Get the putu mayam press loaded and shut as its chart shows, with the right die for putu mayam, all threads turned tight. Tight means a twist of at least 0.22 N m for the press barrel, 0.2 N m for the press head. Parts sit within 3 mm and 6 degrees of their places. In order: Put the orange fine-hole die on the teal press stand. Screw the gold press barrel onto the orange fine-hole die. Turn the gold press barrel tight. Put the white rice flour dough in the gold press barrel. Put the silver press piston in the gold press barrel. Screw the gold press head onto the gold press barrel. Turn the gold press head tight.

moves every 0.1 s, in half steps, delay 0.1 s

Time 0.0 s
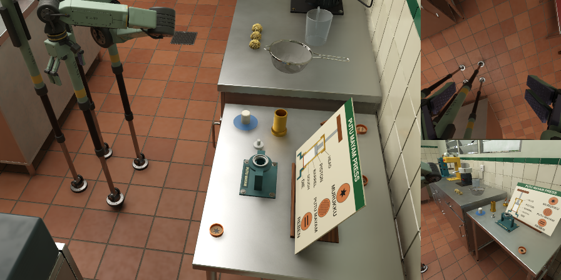C545 R365726560501600499449499414120e448690581

hold
B503499500
B511496500
B523492500
B536489500
B547486501
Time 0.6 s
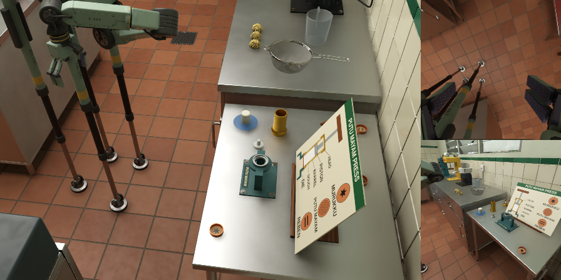C545 R369725555501600498449499414120e451689578

B554483501
B560480501
B563479500
B565479501
B564480501
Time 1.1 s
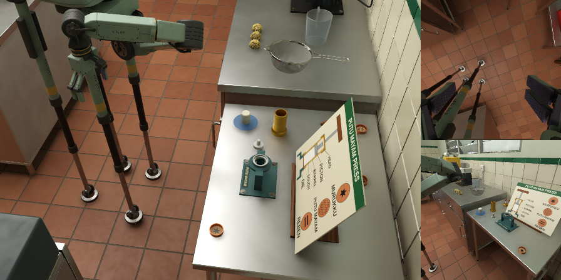C545 R392726534501600499449499414120e473690559

B561481501
B555482500
B549484500
B538488500
B527492501
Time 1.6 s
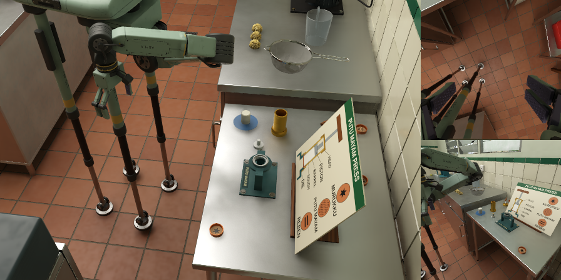C545 R415726513501600499449499414120e497690537

B515495501
hold
hold
hold
hold
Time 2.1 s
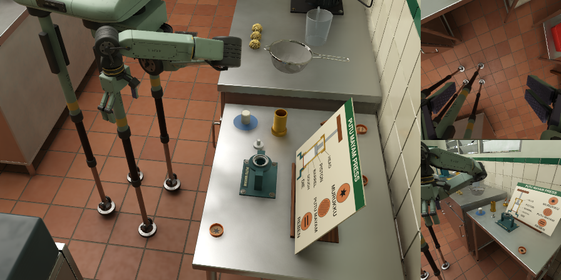C545 R419725510501600499449499414120e503690532

hold
hold
hold
R529500506500488500460
R560500510501476502460
R593500518503464500460
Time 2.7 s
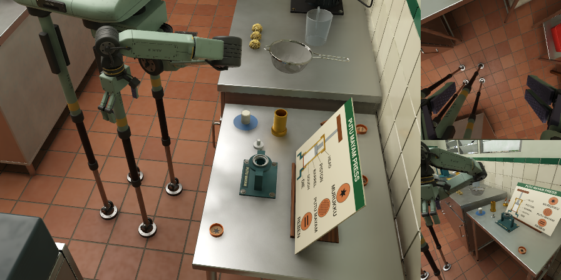C545 R421726510501600499451499413119e504690534

R610500520503456500460e568502614
R620500520504452499460e565500631
R624500522504450499462e555506634
R621500522504452499500e537498637
R624500522504450499500e525498634
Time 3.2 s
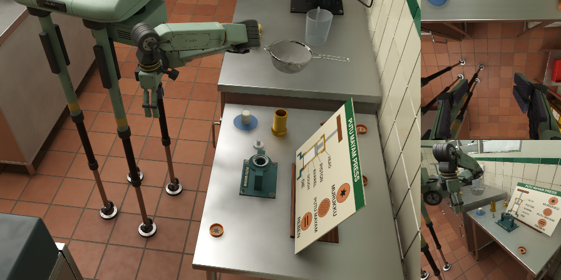C545 R448726515500600501488501401080e520692562

R627500523505450496500e513496628
R624500522505450496500e499488618
R623500521505452496500e492490603
R623498521503452498500e494502585
R623502521505452496500e495508566
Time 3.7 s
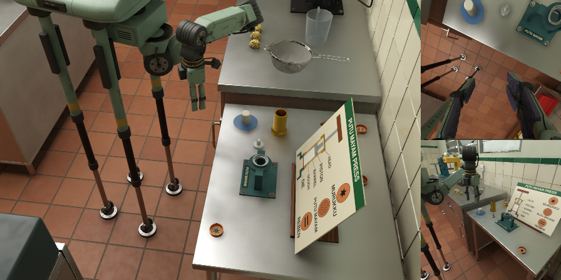C545 R480726521499600505532505405060e523691594

R626502521504452495500e482488563
R626504521504456495500e474474559
R626506521502464493500
R624510519502472493500
R624514519501478492500
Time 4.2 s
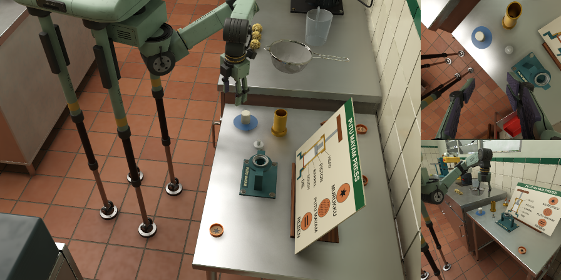C545 R512726527498600507566506425060e519689610

R623518518500486490500
R623522518498494491500
R624526515498504491500
R621530515499512488500e513532498
R620534513498522487500
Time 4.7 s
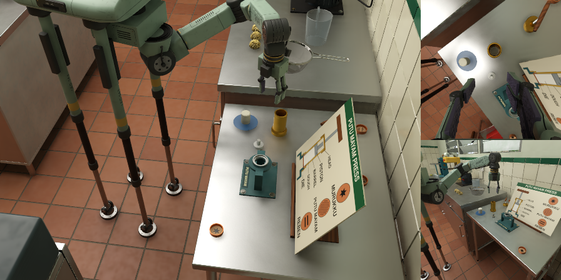C545 R543731533503600507574503432060e520694613

R620538513498528487500
R618540511499536486500
R618544511501542484500
R617546513501546484500
R618546511502548483500
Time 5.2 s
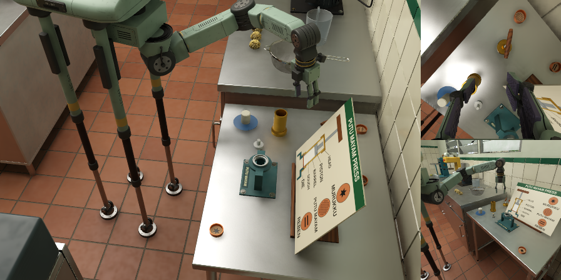C545 R574741537514599504554496416060e523702612

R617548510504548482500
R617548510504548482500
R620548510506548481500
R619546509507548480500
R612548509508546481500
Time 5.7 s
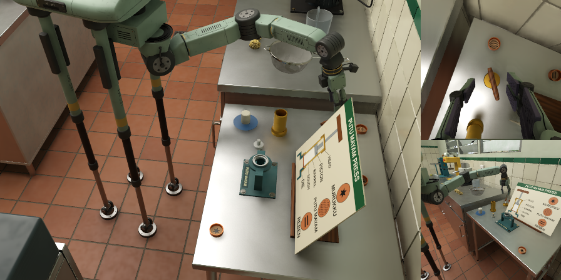C545 R604753542527596498516494401060e527710607

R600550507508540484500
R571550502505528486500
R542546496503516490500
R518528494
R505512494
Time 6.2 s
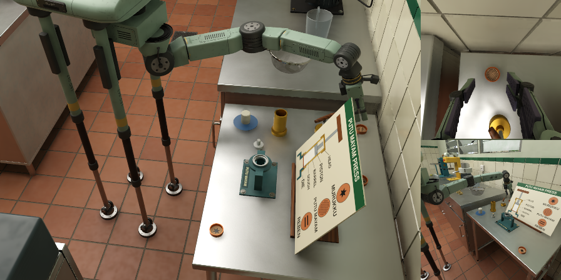C545 R625765545536593495487499401060e529718599

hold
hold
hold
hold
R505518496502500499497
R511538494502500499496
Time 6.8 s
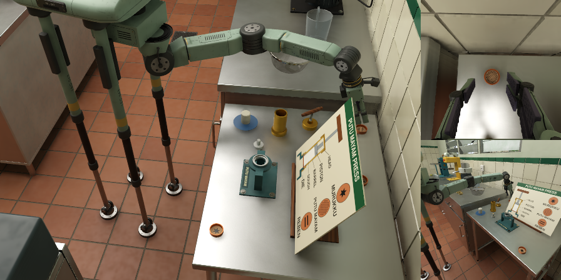C545 R626767544537593494486500401060e530719599

R514556492
R515556494
R510546497
R508532497499500498483
R504520499
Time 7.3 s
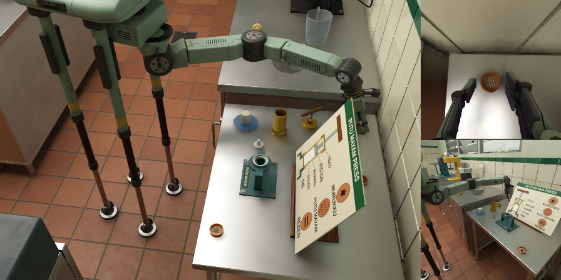C545 R629778542537593495486500401056e530725595

R502510499500500500500
hold
R498502501500500500494
hold
hold
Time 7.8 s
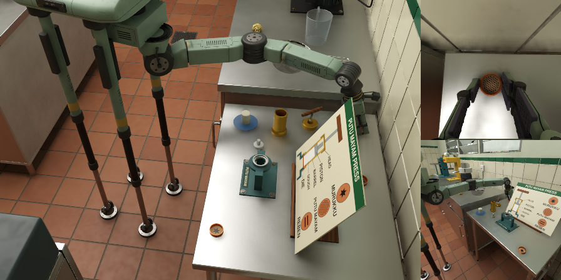C545 R629781542537593495486500401043e530726594

R500474500501502502500
R494446499501506502500
R478418494503522500500
R457412490507542502500
R437408482510562503500
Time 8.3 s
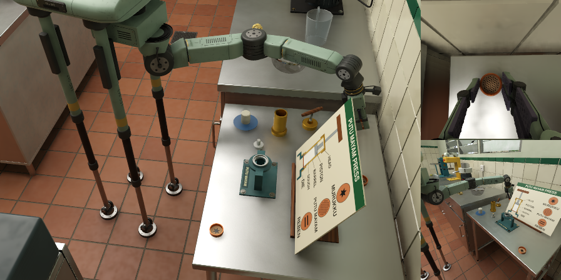C545 R628772542537593493480501402043e530722596

R420412477511572502500
R410420473510574500500
R402422469507574500500
R396434465506566498500
R394446462504556499500e488486534
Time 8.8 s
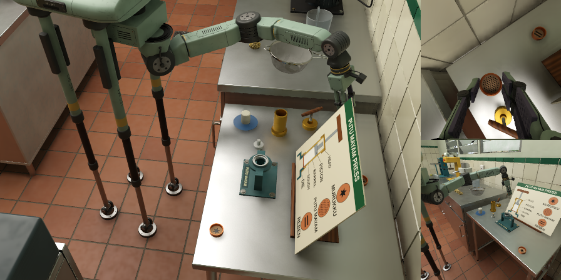C545 R608750536530594482428509431043e526712609

R390460457504544499500
R388472451503532500500
R385490446503516500500
R386504445502502503500
R388516444501492504500
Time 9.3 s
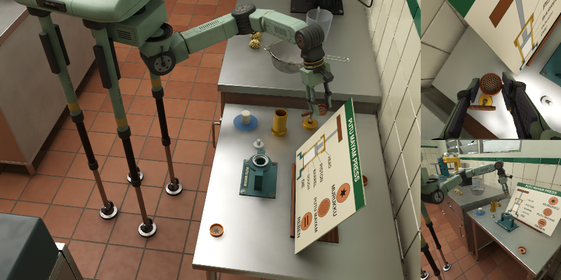C545 R580741525524594476410513459043e523708616

R388522441499488506500
R390522440498488504500
R390522437496488505500
R394520439495490506500
R393518437492492506500e512504459
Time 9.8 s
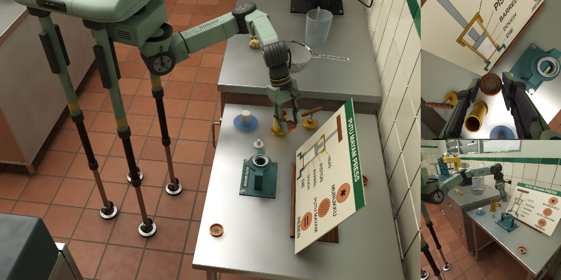C545 R552746510524594477414510451043e524705611

R395516436489494506500
R402516439488496507500
R423520450489498506500
R449524468491498504500
R478516487
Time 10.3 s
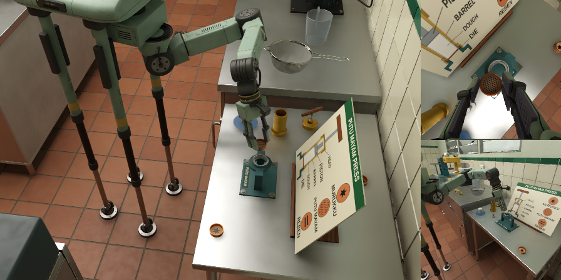C545 R527751494521593471416502446043e527706601

hold
hold
hold
R510504487
R519508476
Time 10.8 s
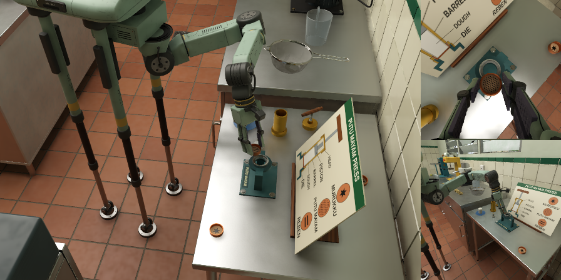C545 R524753492520593469416500445043e527707600

R524510469
R521508472
R514508482
R504508492
R500510500
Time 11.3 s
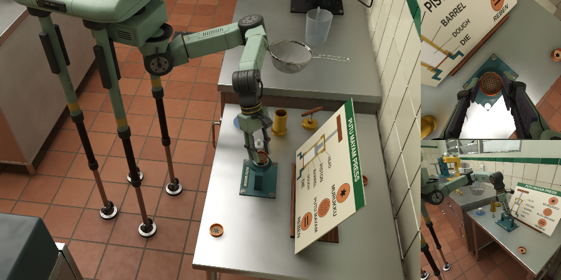C545 R529755486520593469416500445043e528708594

R498510501
R500510500
R500510500
R500506500
hold
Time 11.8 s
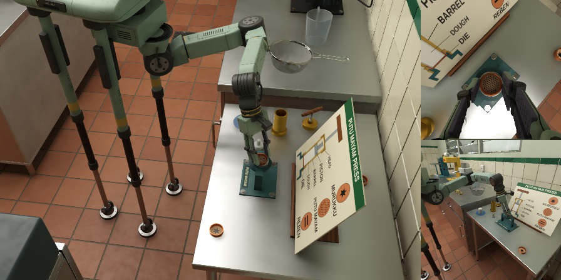C545 R529758486520593469416500445043e529709594

hold
R500500500500500500511
hold
hold
hold
